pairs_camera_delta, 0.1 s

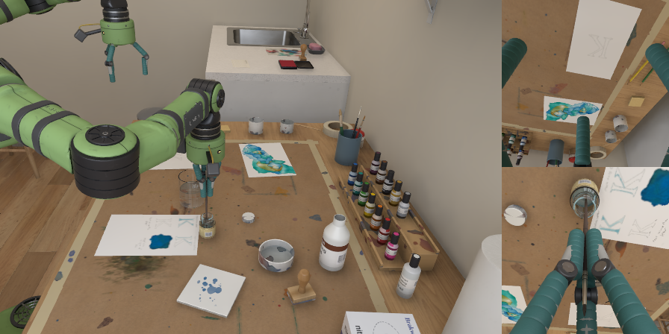R -102 55 886, -4 86 50, -68 34 -65, 4. L -349 -251 1061, -4 86 50, -75 -36 56, 102. Camera 622, 4 -86 -50

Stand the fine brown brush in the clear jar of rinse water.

R: position x=+0 y=-4 z=-2 grip=-4 | L: position x=+0 y=+0 z=+0
